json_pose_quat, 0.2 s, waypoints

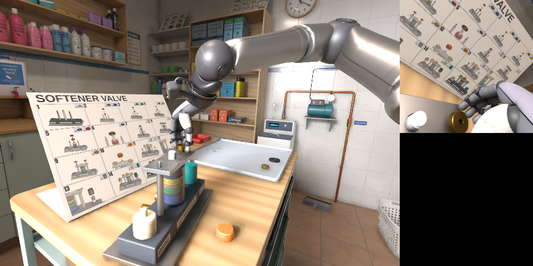R 489 -167 153, -1 0 -100, 90 -43 -1, 35, tips 12 15 104, 18 63 105, 3 64 105, -11 63 102. Base. Camera 229 191 271, 50 -84 -19, -86 -52 3
{"arm": {"position": [0.489, -0.167, 0.153], "rotation": [0.003, -0.845, -0.535, 0.002], "gripper": 0.035, "thumb": [0.012, 0.015, 0.104], "index": [0.018, 0.063, 0.105], "middle": [0.003, 0.064, 0.105], "ring": [-0.011, 0.063, 0.102]}, "base": [0.000, 0.000, 0.000]}

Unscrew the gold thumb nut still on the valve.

{"arm": {"position": [0.490, -0.167, 0.153], "rotation": [0.000, -0.967, -0.254, -0.001], "gripper": 0.026, "thumb": [0.012, 0.020, 0.104], "index": [0.018, 0.059, 0.105], "middle": [0.003, 0.059, 0.105], "ring": [-0.011, 0.058, 0.102]}}
